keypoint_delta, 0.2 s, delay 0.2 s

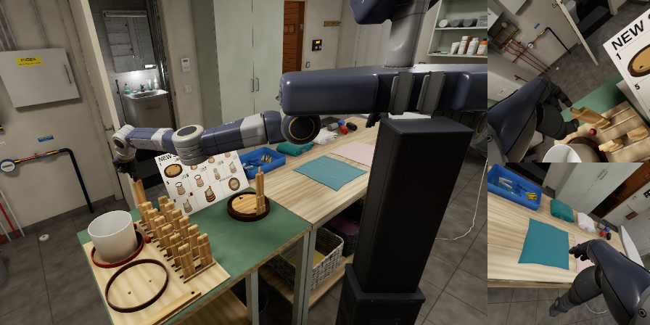R 565 413 1104, 0 100 0, -27 0 96, 96, tips 15 -12 123, 21 106 124, 4 106 125, -13 107 122, -28 104 102. L -468 522 946, 1 100 0, 63 0 -77, 14, tips 15 -27 124, 15 -68 125, 6 -43 74, -10 -40 66, -22 -39 60. Base. Camera 1645, -2 45 89, 100 4 0

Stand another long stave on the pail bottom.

R500500501 L500511502501500495495500502t500500500i500500500m500499500r500500500l501500499 B500500500
